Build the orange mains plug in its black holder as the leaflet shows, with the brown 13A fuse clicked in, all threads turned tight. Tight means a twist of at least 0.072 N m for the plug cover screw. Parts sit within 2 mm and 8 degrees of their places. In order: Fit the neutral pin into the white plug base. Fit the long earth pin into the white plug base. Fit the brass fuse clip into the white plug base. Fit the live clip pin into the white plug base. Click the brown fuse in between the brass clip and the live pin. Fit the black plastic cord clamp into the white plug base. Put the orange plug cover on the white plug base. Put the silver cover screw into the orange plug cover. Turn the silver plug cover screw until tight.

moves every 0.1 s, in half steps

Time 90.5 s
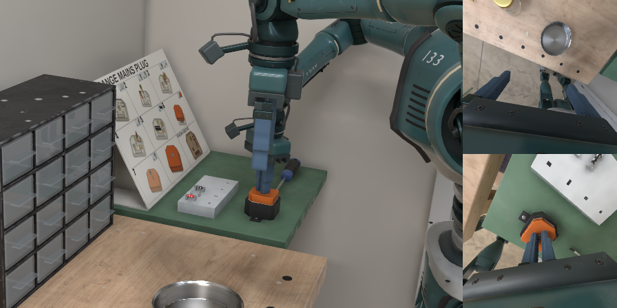C520 R528661647500600500452500588008e577571694 L517589512500600501512500599110e567524457

R500504500500584500500
R500504500500606500500
R500504500498610502500
R500504500498608502500e506504502
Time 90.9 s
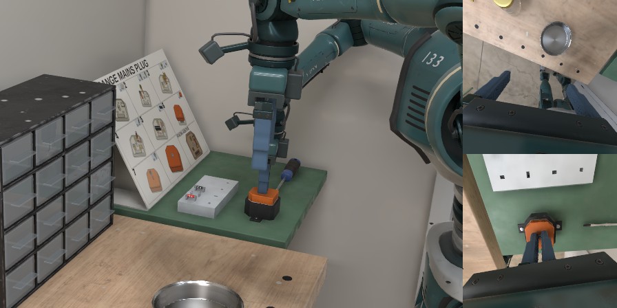C520 R528661647499600500526500597008e578572694 L517589512500600501512500599110e567524457

R500504500498610500500
R500504500498610500500
R500504500500610500500
R500504500500610500500e500502502
